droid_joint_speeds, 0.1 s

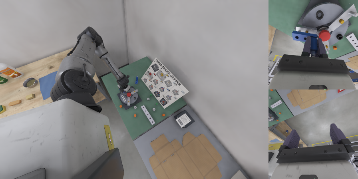R joints 13 122 6 122 128 -89 30, 319 -408 697, 0 0 -100, 0 -100 0, 94. L joints 37 78 -101 120 38 -48 105, 212 400 146, -1 0 -100, 64 -77 -1, 17. Torso joints 652. Base. Head 70 66. Camera 180 56 918, 14 38 -91, 94 -34 0

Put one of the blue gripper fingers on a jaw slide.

[0.00, 0.00, 0.00, 0.01, 0.00, 0.00, 0.00, 0.00, -0.02, -0.04, -0.01, -0.12, 0.10, 0.15, -0.09, 0.93, 0.000, 0.000, 0.000, 0.00, 0.00, 0.00]
